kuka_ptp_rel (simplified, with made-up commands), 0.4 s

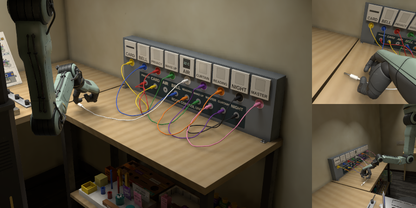R joints -46 -2 110 -15 -67 57, 457 366 839, 2 41 -91, 100 -4 0, 8, tips 22 37 128, 23 76 130, 8 52 89, -13 48 79. Torso joints 666. Camera -502 -1263 1620, 60 70 -39, 76 -66 0

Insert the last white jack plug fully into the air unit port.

PTP_REL {A1 -1.84, A2 0.64, A3 -5.16, A4 -2.16, A5 3.29, A6 3.62}
GRIP(6.1)
SET_thumb({thumb_x 0.0, thumb_y -2.8, thumb_z 0.9})
SET_index({index_x 0.0, index_y 0.7, index_z 0.9})
SET_middle({middle_x 0.0, middle_y -0.6, middle_z 0.4})
SET_ring({ring_x 0.0, ring_y 0.3, ring_z 0.7})
